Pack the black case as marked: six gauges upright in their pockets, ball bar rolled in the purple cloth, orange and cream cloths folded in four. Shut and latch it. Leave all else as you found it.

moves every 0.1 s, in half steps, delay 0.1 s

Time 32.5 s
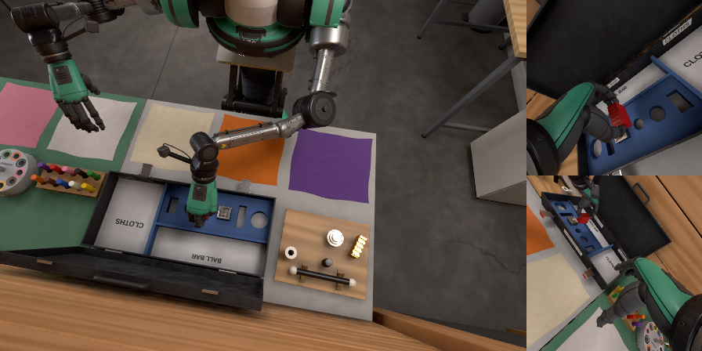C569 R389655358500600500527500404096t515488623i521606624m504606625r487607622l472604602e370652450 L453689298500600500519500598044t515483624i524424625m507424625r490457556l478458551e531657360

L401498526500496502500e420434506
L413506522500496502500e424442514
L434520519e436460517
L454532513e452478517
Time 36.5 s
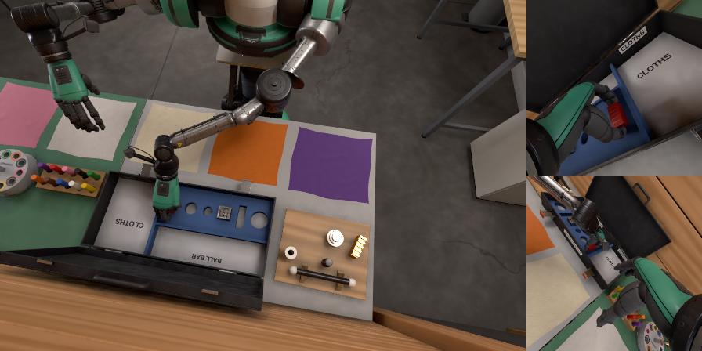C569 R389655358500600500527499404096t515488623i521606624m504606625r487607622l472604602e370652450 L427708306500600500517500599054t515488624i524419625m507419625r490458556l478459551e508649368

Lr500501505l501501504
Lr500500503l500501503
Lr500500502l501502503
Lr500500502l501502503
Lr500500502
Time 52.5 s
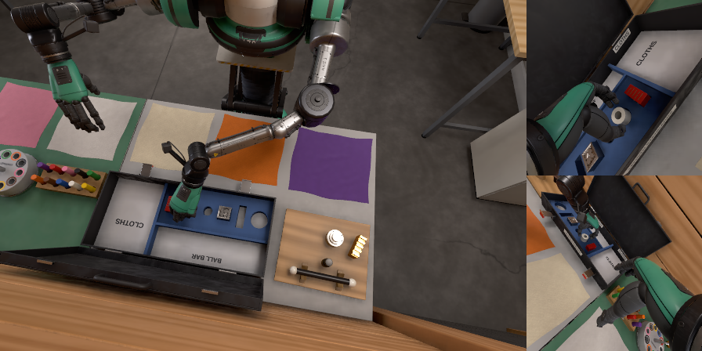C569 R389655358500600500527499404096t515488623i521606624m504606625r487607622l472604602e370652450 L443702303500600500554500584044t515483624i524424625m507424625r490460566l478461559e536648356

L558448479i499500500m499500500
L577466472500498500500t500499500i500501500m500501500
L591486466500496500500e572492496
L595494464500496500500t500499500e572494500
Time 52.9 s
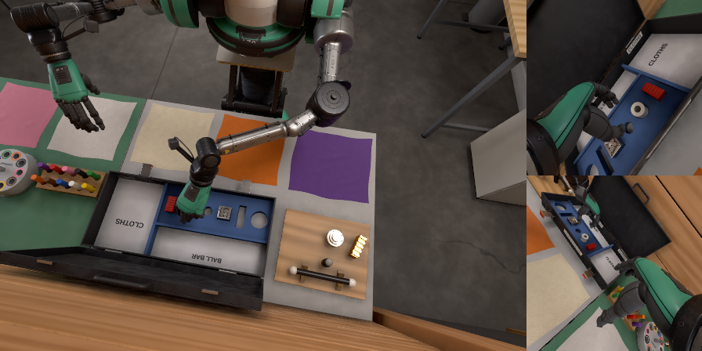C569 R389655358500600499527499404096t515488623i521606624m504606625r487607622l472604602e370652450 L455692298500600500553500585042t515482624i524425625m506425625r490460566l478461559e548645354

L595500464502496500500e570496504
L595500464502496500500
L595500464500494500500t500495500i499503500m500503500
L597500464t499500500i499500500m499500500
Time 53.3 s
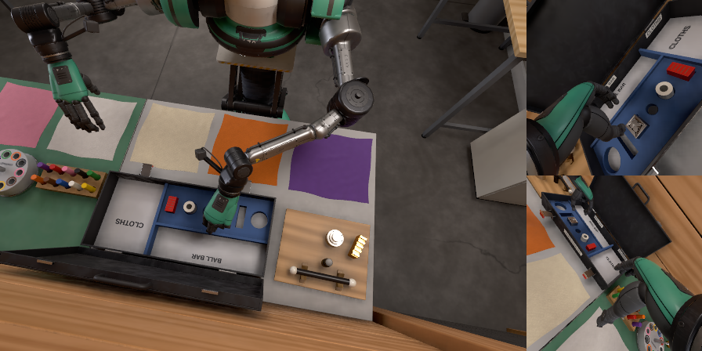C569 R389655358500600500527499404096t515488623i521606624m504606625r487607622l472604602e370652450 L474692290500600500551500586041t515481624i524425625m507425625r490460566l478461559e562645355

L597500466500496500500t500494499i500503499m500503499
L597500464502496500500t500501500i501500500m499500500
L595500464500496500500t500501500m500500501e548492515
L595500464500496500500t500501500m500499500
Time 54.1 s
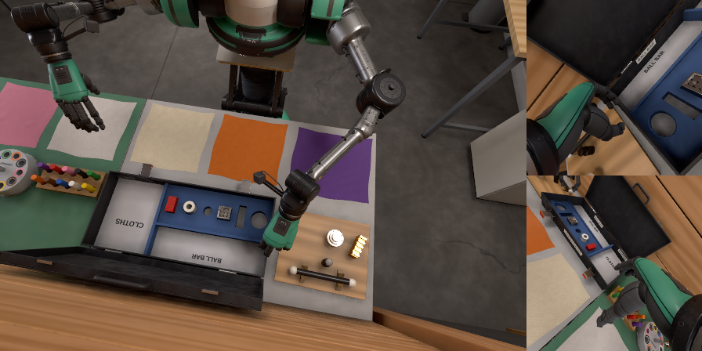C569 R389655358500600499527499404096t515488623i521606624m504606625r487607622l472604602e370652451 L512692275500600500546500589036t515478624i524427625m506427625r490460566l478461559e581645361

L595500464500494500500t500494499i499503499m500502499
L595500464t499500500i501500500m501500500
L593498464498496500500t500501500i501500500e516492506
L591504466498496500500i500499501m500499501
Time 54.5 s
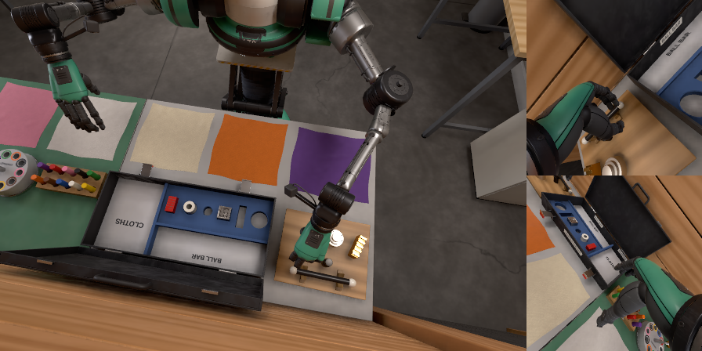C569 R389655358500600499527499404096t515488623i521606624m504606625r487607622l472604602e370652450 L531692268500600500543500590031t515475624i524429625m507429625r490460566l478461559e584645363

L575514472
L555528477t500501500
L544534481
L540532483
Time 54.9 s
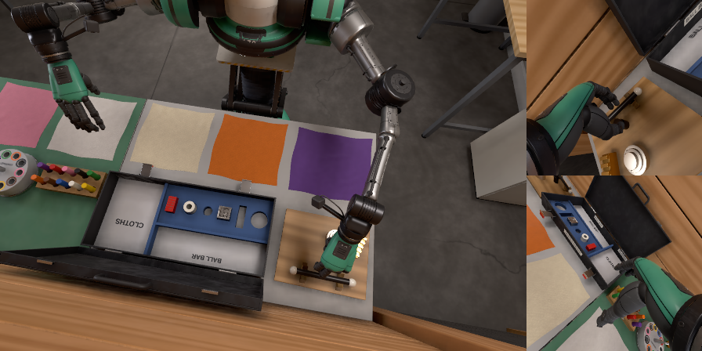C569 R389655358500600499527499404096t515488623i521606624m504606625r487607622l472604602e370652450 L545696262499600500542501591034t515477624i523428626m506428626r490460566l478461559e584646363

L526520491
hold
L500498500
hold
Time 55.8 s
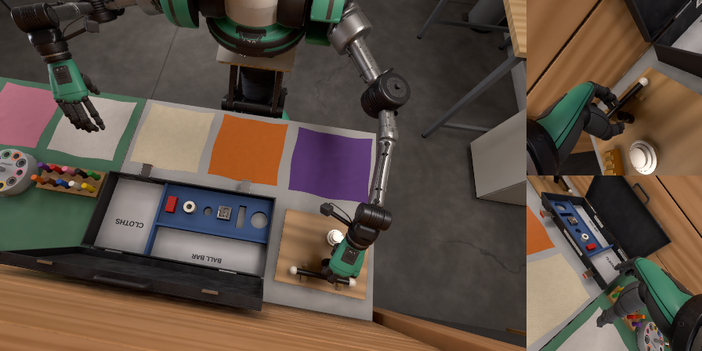C569 R389655358500600499527499404096t515488623i521606624m504606625r487607622l472604602e370652450 L550701260500600500541500591034t515478624i523428626m506428626r490460566l478461559e582647363

L500512498
L500512500
L500512500
L500512500
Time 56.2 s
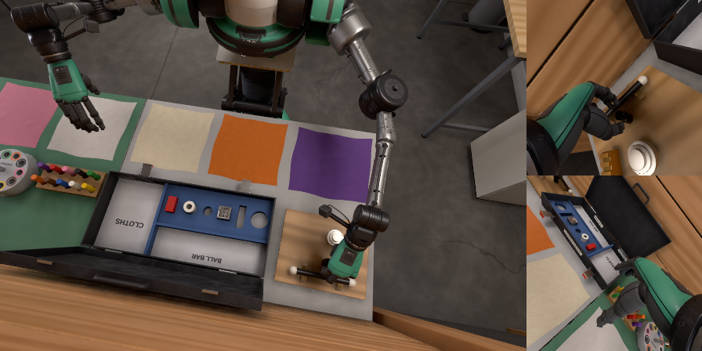C569 R389655358500600499527499404096t515488623i521606624m504606625r487607622l472604602e370652450 L550703260500600501541499591034t515478624i523428626m506428626r490460566l478461559e581648362

L500512500
L500510500
L500512500
L500508500
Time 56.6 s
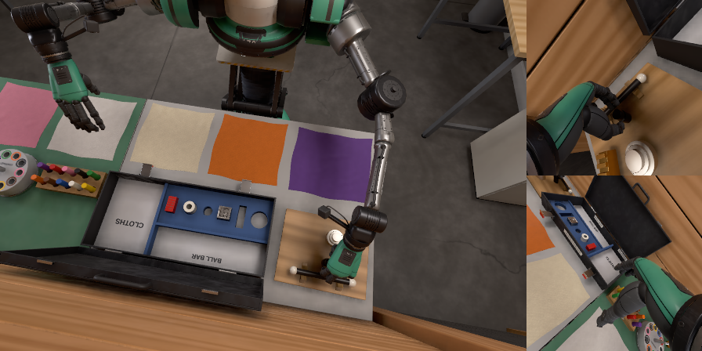C569 R389655358500600499527499404096t515488623i521606624m504606625r487607622l472604602e370652450 L550706260500600500541499591034t515478624i523428626m506428626r490460566l478461559e581649362

hold
hold
Lt500497500i500505500m500504500
Lt500495500i500506500m500506500
Li500506500m500506500
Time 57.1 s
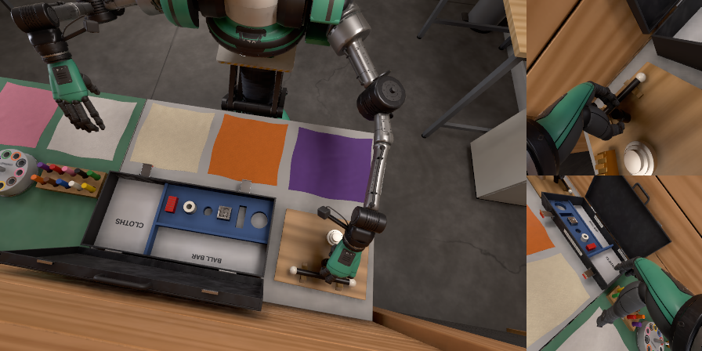C569 R389655358500600499527499404096t515488623i521606624m504606625r487607622l472604602e370652450 L550706260500600500541500591031t515476624i523431626m506430626r490460566l478461559e581649362

Lt500496500i500507499m500506499
Lt500496500i500506499m500506499
Lt500496500i500506500m500505500
Lt500499500i500499500m500504500
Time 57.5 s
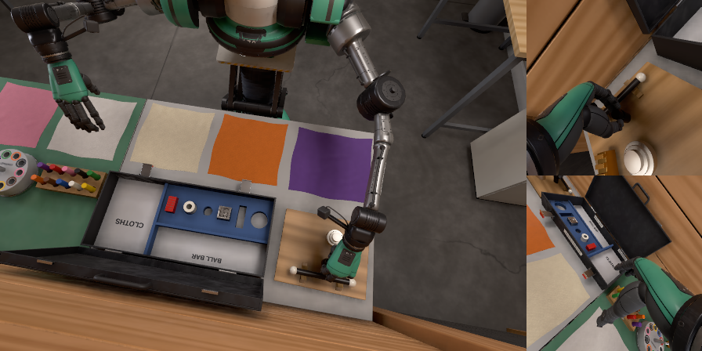C569 R389655358500600500527499404096t515488623i521606624m504606625r487607622l472604602e370652450 L550706260500600500541499591018t515471624i524438625m506438625r490460566l478461559e581649362

Li500501500m500499500
Lt501492498i499504499m500503499r500500499l501500499
Lt501486496i499507498m500505497r500500497l501500497
Lt501486496i499507498m500506497
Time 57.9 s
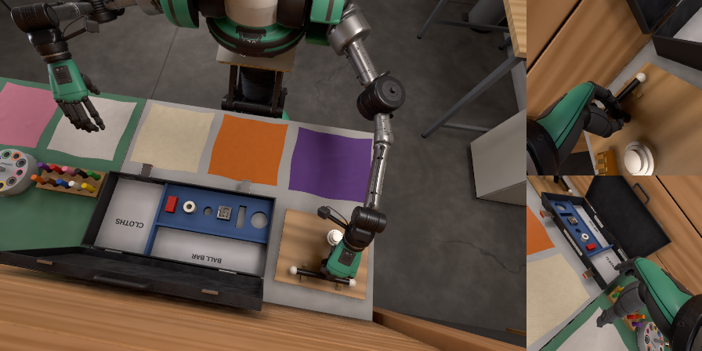C569 R389655358500600499527499404096t515488623i521606624m504606625r487607622l472604602e370652450 L550706260500600500541499591016t515470624i524439626m506439625r490460565l479461559e581649362

Lt501486496i499508497m500506497r500500497l501500497
Li499507498r500500497
Lm499506498l500500498
Lr500500497l500500498
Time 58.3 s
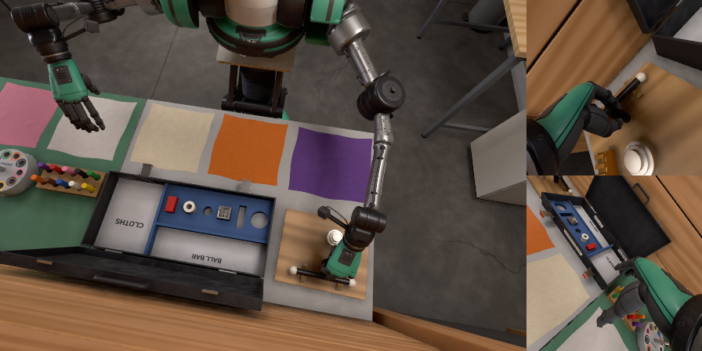C569 R389655358500600500527499404096t515488623i521606624m504606625r487607622l472604602e370652450 L550707260500600500541499591015t515469624i524440625m507440624r490460561l479461555e581649362

hold
Lr500499497l500499498
hold
L500490500
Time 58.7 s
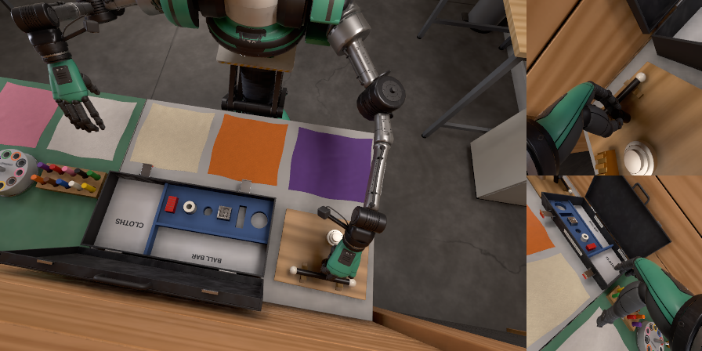C569 R389655358500600499527499404096t515488623i521606624m504606625r487607622l472604602e370652450 L550706260500600500541499591014t515469624i524440625m506440625r490460558l479460553e581649362

L500478500r500499499l500499499
L500460500
L500448502t501486496i498508498r499499499l500499499
L496440504t502485495i498508497m500507497r499499499
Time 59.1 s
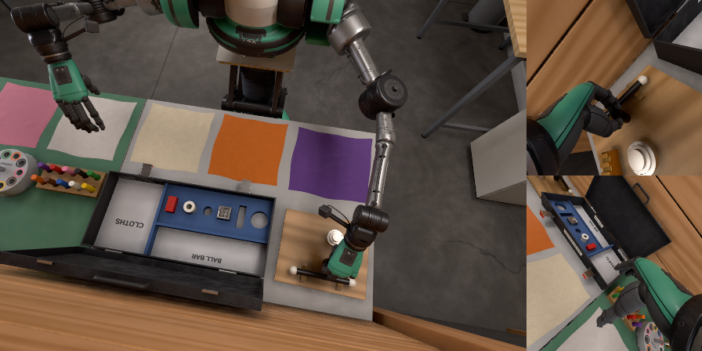C569 R389655358500600500527499404096t515488623i521606624m504606625r487607622l472604602e370652450 L550700260500600500541500591014t515469624i524440626m506440625r490459557l478459552e582647362

L488440506t502483495i498509497m500508497
L474444511t502481494i498510496m500509496r500498499e510474500
L458456519e510478502
L441468527e508484500
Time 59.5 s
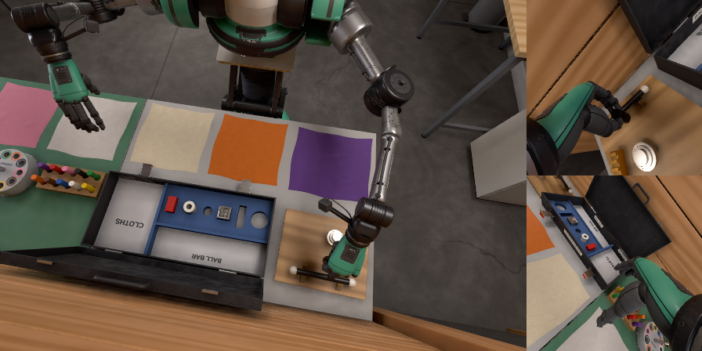C569 R389655358500600500527500404096t515488623i521606624m504606625r487607622l472604602e370652450 L545690262500600500541500591014t515469624i523440625m506440625r490457556l478458551e584643363

L427478530
L419488534
L413494536
L409498538
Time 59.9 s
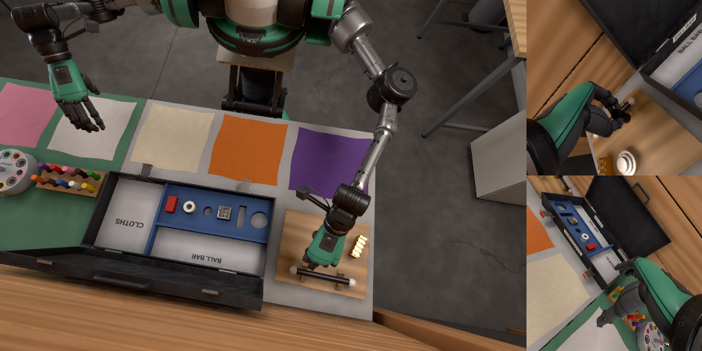C569 R389655358500600500527500404096t515488623i521606624m504606625r487607622l472604602e370652450 L530687269501600500541500591014t515469624i523440625m506440625r490457556l478458551e584642363

L407500540
L409498540e480496490
L409498538
L409496538
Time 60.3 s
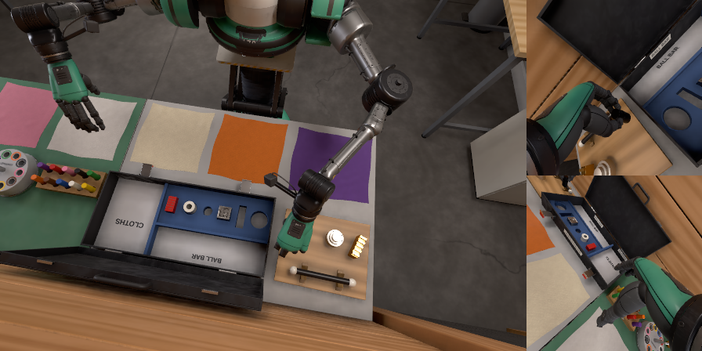C569 R389655358500600500527500404096t515488623i521606624m504606625r487607622l472604602e370652450 L511687277501600500541499591014t515469624i523440625m506440625r490457556l478458551e580642361

L409498538
L411500538
L409500538e458498485
L409498538e454496485
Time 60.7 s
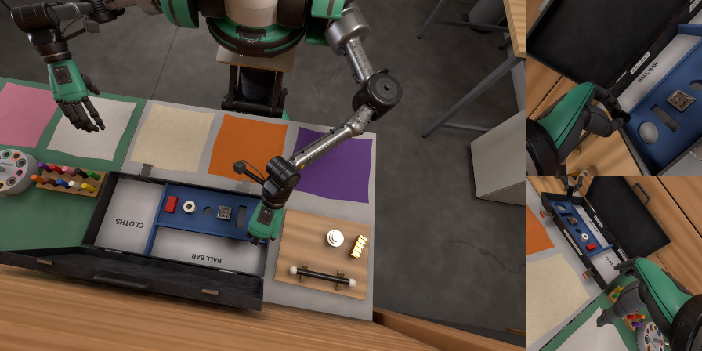C569 R389655358500600500527499404096t515488623i521606624m504606625r487607622l472604602e370652450 L493687284501600501541499591014t515469624i523440625m506440625r490457556l478458551e572642358

L409496540e448496485
L409498540e446498487
L409498538
L411500536
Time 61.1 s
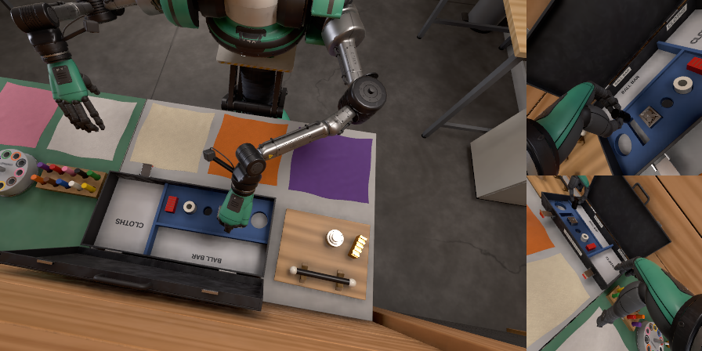C569 R389655358500600500527500404096t515488623i521606624m504606625r487607622l472604602e370652450 L475687293501600501541499591014t515469624i523440625m506440625r490457556l478458551e561642355

L413500536
L427510532
L445524525
L464534517
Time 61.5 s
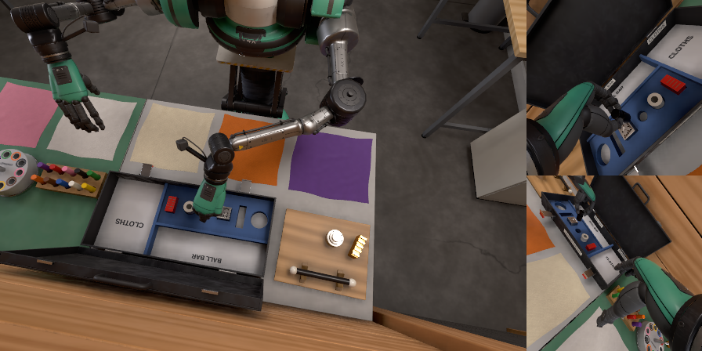C569 R388655358500600500527499404096t515488623i521606624m504606625r487607622l472604602e370652450 L460689299501600501541499591014t515469624i523440625m506440625r490457556l478458551e550643354

L474538511
L482538508e486510502
L492536504
L498524502
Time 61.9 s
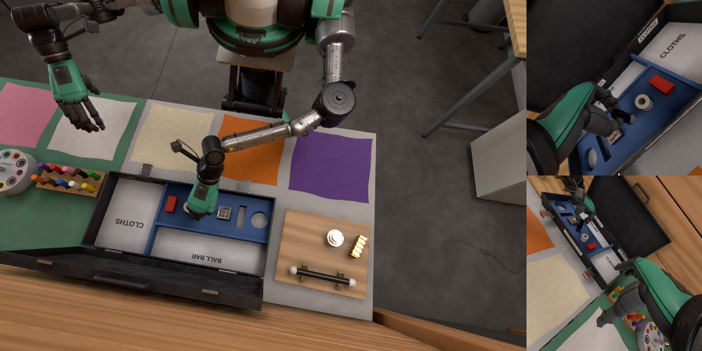C569 R389655358500600500527499404096t515488623i521606624m504606625r487607622l472604602e370653450 L456697301501600501541499591014t515469624i523440625m506440625r490457556l478458551e546646354

hold
hold
hold
Lt501481494
hold
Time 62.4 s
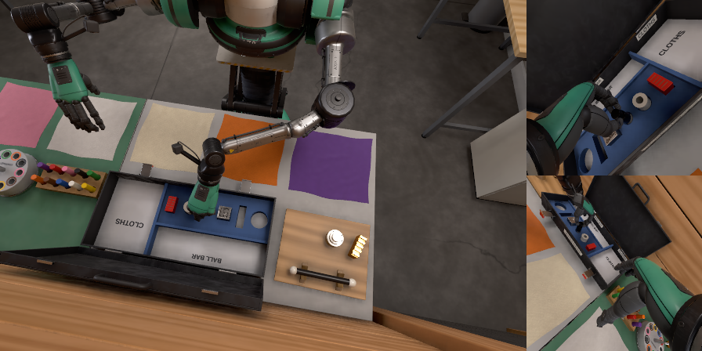C569 R389655358500600499527499404096t515488623i521606624m504606625r487607622l472604602e370652450 L456699301501600501541499591014t515469624i523440625m506440625r490457556l478458551e546647355

L500500500
L500504500
L500506500
L502508502
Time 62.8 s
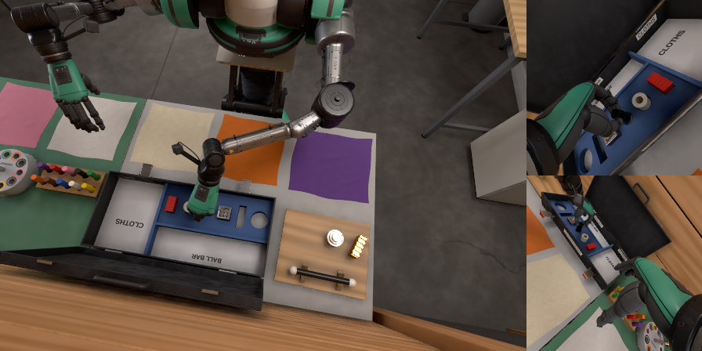C569 R389655358500600500527499404096t515488623i521606624m504606625r487607622l472604602e370652450 L456700301501600501541499591014t515469624i523440625m506440625r490457556l478458551e546647355

L502510502
L502512500
L500510500
L500510500
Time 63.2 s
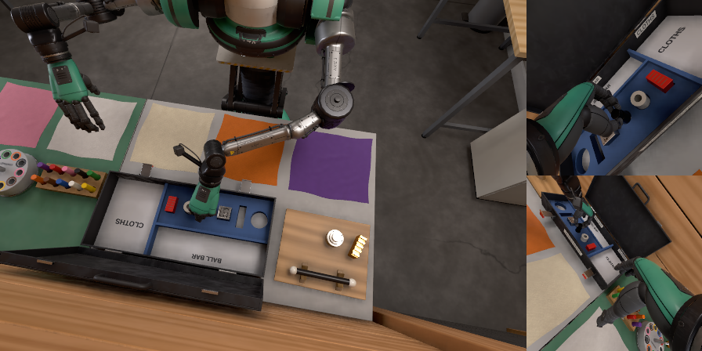C569 R389655358500600500527499404096t515488623i521606624m504606625r487607622l472604602e370652450 L456702301501600501541499591014t515469624i523440625m506440625r490457556l478458551e546648355

L500510500
L500510500
L500510502
L500508502
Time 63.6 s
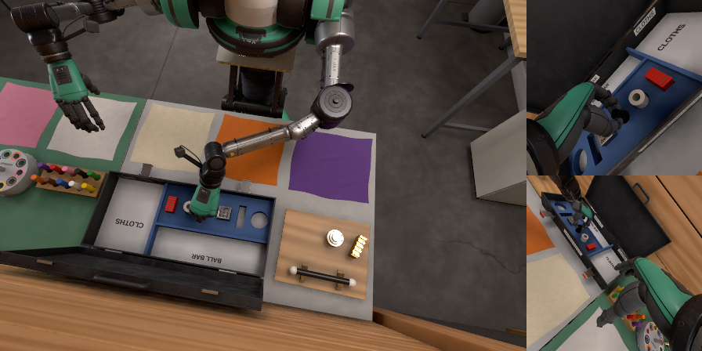C569 R389655358500600500527499404096t515488623i521606624m504606625r487607622l472604602e370652450 L456705301501600501541499591014t515469624i523440625m506440625r490457556l478458551e546650355

L500506500
L500504500
hold
L500502500
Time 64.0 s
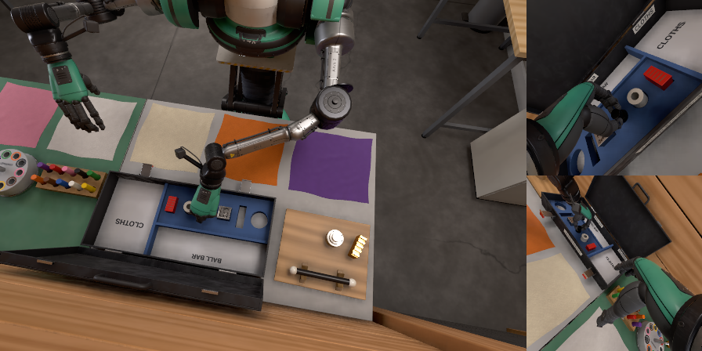C569 R389655358500600500527499404096t515488623i521606624m504606625r487607622l472604602e370652450 L456706301501600501541499591014t515469624i523440625m506440625r490457556l478458551e546650355

L500502500
L500504500
hold
L500498500
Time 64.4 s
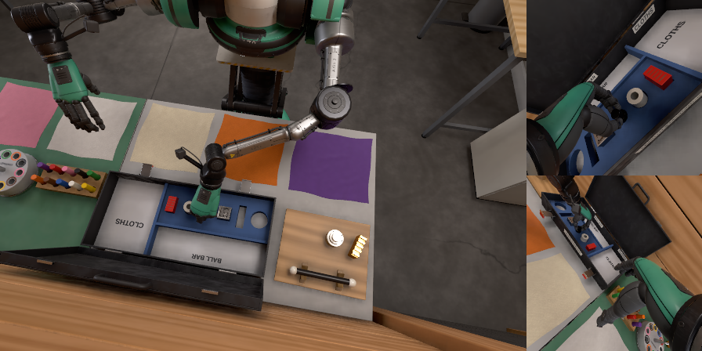C569 R389655358500600499527499404096t515488623i521606624m504606625r487607622l472604602e370652450 L456706301500600501541499591014t515469624i523440625m506440625r490457556l478458551e546650355

hold
L500498500
hold
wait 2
L500500500t501483495i499509497m500507497
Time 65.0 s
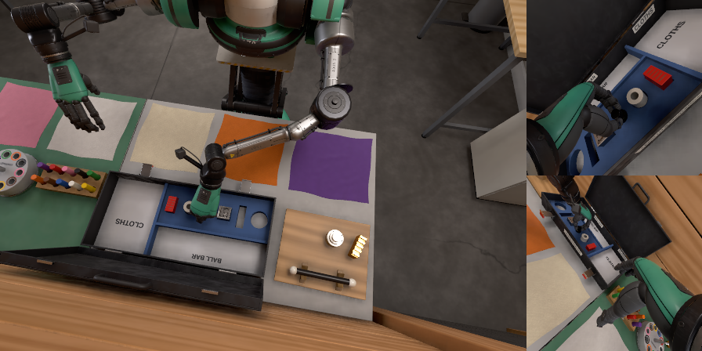C569 R389655358500600500527499404096t515488623i521606624m504606625r487607622l472604602e370652450 L456706301501600501541499591014t515469624i523440625m506440625r490457556l478458551e546650355

Lt500492498i500504499m500503499
Lt500501500i500499500m500499500
hold
Lt500501500i499498500m500498500
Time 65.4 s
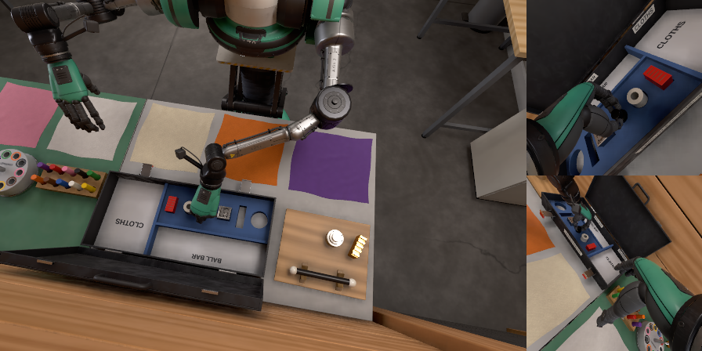C569 R389655358500600499527499404096t515488623i521606624m504606625r487607622l472604602e370652450 L456706301501600501541499591017t514471624i524439625m506439625r490457556l478458551e546650355

Lt500502500i499498500m500498500
Lt500504500i500496500m500496500
Lt501506500i500494500m500493500r500502504l501502502
Lt501503500l501503503
Li501496500r500502507l500502505
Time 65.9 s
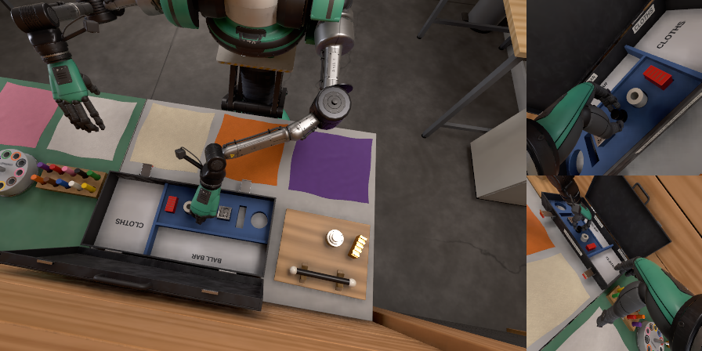C569 R389655358500600499527499404096t515488623i521606624m504606625r487607622l472604602e370652450 L456706301501600501541499591028t515476624i523433625m506433625r490458558l479460552e546650355

Lr500500504
Lr500500504l500500503
hold
Lr500500502l501500502
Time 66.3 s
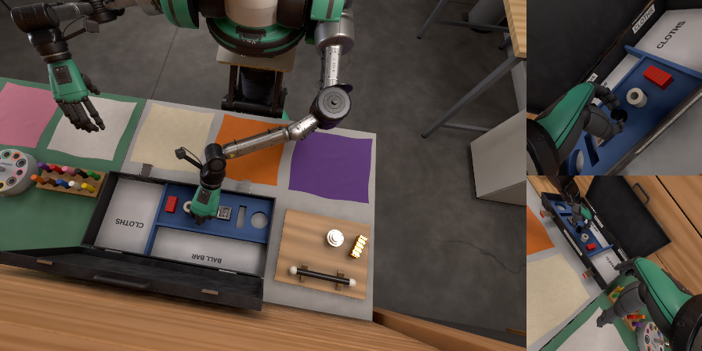C569 R389655358500600499527499404096t515488623i521606624m504606625r487607622l472604602e370652450 L456706301501600501541499591031t515476624i524430625m506431625r490459564l478461558e546650355

Lr500500502
Ll500500502
L502492502r500501501l500500501
L502472502
L506450498
L522436490
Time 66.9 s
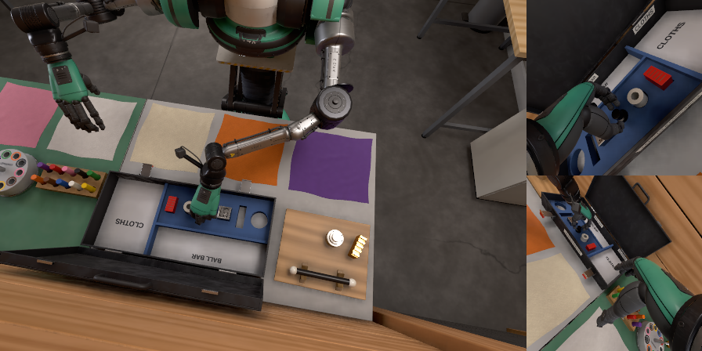C569 R389655358500600500527499404096t515488623i521606624m504606625r487607622l472604602e370652450 L456703301501600501541499591031t515476624i524430625m506431625r490460566l478461559e547649355

L544440485t500502500i500498500m500498500
L570458482
L586478480500502500500t500504500i500497500m500496500e574488504
L597494478500504500500i500497500e582492510
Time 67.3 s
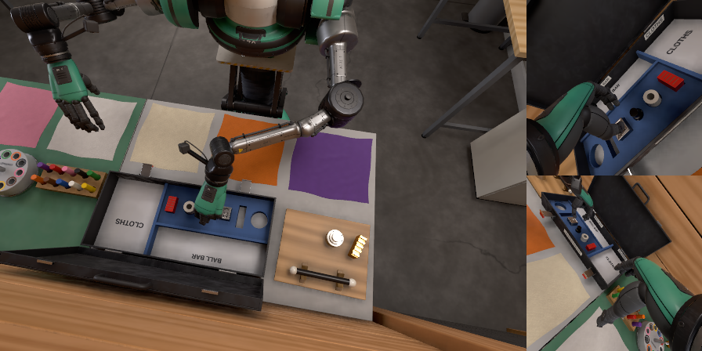C569 R389655358500600499527499404096t515488623i521606624m504606625r487607622l472604602e370653450 L466693298501600500541500591034t515478624i524429625m506429625r490460566l478461559e557645355

L597498478t500503500i500497500m500497500
L596500480500504500500t500503500i500497500m500497500
L596500480t500503500i500497500m500497500
L598500480t500504500i500496500m500496500
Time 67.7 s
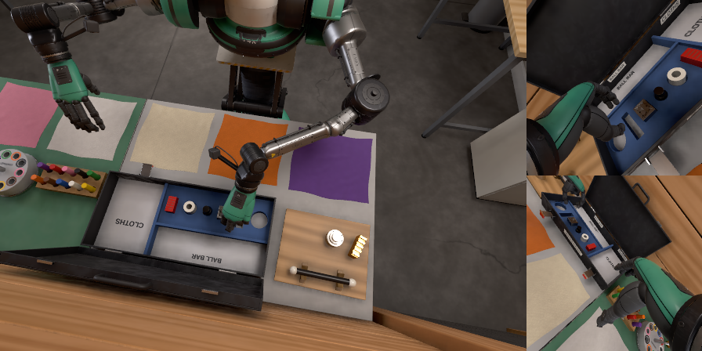C569 R389655358500600499527499404096t515488623i521606624m504606625r487607622l472604602e370653450 L486692293500600500543500590042t515481624i524425625m506425625r490460566l478461559e573645358

L598500480502502500500
L596498480500504500500t500504500i500496500m500496500e559490527
L597498478500504500500
L597500478t500505500i500496500m500496500
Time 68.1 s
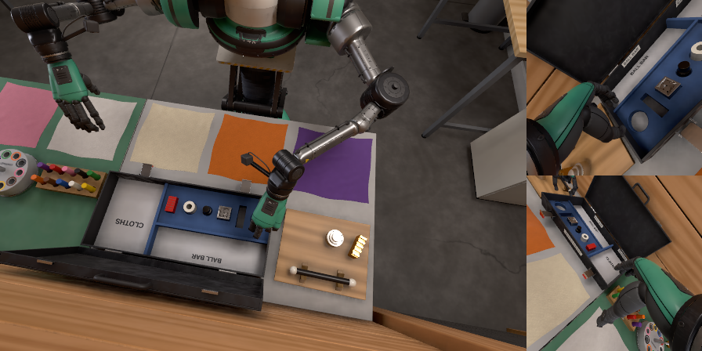C569 R389655358500600499527499404096t515488623i521606624m504606625r487607622l472604602e370652450 L505693289500600500545500589050t515486624i524420625m506420625r490460566l478461559e585644364

L598500480500502500500t500503500
L598500480500504500500t500505500i500495500m500496500
L599498478t500503500i500497500
L597498478500502500500t500505500i500495500m500495500
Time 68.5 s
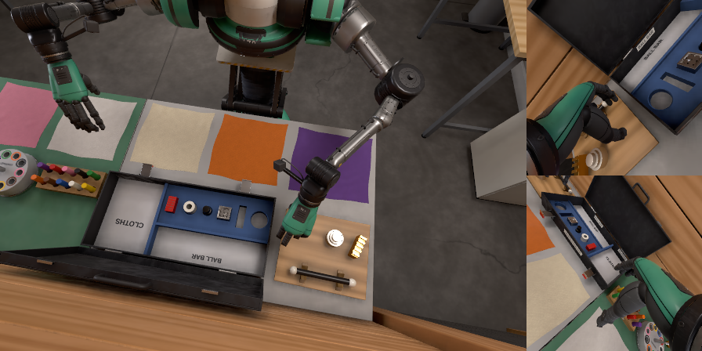C569 R389655358500600499527499404096t515488623i521606624m504606625r487607622l472604602e370652450 L525693284500600500547500588060t515490624i524416625m506416625r490460566l478461559e594644370

L596500480500502500500i500498500m500497500
L596500480500504500500t500505500i500496500m500495500e526492521
L598500480m500497500e522490518
L599498478500502500500t501505500i500495500m500495500
